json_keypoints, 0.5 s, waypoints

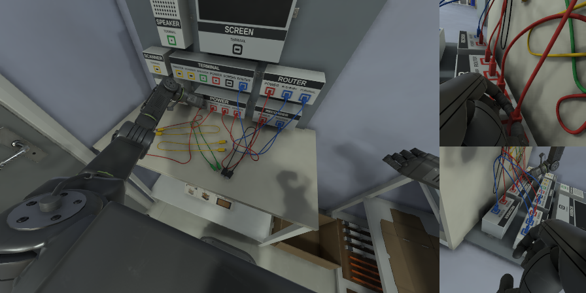R 502 -360 1056, 90 -8 -42, 9 100 0, 13, tips 15 22 90, 15 57 91, 6 36 62, -8 34 55, -18 33 50. L 685 339 912, 63 -1 -78, 1 100 0, 3, tips 16 -28 91, 15 -49 93, 6 -38 52, -8 -36 47, -18 -35 43. Base. Head 21 52. Camera 123 26 1394, 57 22 -79, 35 -94 0
{"right": {"points": [393.7, -350.2, 1106.1, 500.7, -376.3, 1055.8, 503.6, -343.5, 1055.7], "thumb": [14.6, 21.5, 90.5], "index": [14.5, 57.5, 91.2], "middle": [5.7, 36.5, 62.4], "ring": [-8.2, 33.7, 55.4], "little": [-17.7, 32.7, 49.8]}, "left": {"points": [609.9, 339.7, 1005.1, 685.4, 350.6, 911.7, 685.2, 327.5, 911.7], "thumb": [15.6, -27.5, 91.0], "index": [15.3, -48.7, 92.7], "middle": [5.5, -37.7, 52.1], "ring": [-8.4, -35.9, 47.0], "little": [-18.1, -34.7, 42.7]}, "base": [0.0, 0.0, 0.000], "head": [0.358, 0.908]}

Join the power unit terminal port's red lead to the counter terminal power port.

{"right": {"points": [394.0, -350.1, 1106.2, 501.0, -376.4, 1055.7, 503.9, -343.3, 1055.7], "thumb": [14.7, 21.0, 90.1], "middle": [5.7, 36.5, 62.1], "ring": [-8.2, 33.8, 55.1], "little": [-17.9, 33.1, 49.4]}, "left": {"points": [610.5, 339.7, 1004.8, 686.0, 355.8, 911.5, 685.7, 322.5, 911.4], "thumb": [14.1, -21.9, 90.8], "index": [14.2, -56.2, 91.5], "middle": [5.5, -37.7, 58.5], "ring": [-8.4, -33.7, 52.3], "little": [-18.2, -33.7, 46.9]}, "base": [0.1, 0.0, 0.000]}
